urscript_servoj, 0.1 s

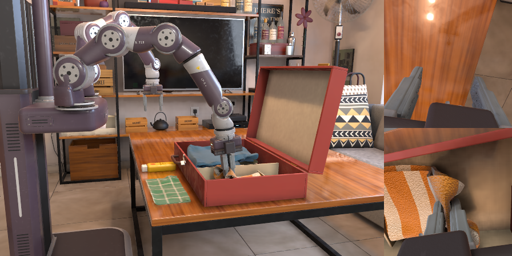R joints 12 52 23 72 1 25 79, 542 -291 79, 13 -2 -99, -99 3 -13, 11. L joints 34 11 43 86 1 39 -126, 376 399 217, 0 -1 -100, -100 2 0, 70. Torso joints 536. Base. Camera 171 -1273 423, 24 95 -18, 97 -24 0
servoj([0.2128, 0.9104, 0.4044, 1.2610, 0.0136, 0.4351, 1.3731]) # right
rq_move(225) # right
servoj([0.5923, 0.1935, 0.7527, 1.5072, 0.0103, 0.6891, -2.1909]) # left
rq_move(66) # left
set_torso([0.536])
set_base([0.000, 0.000, 0.0000])

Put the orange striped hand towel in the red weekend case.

servoj([0.2165, 0.9205, 0.4175, 1.2697, 0.0146, 0.4262, 1.3685]) # right
rq_move(238) # right
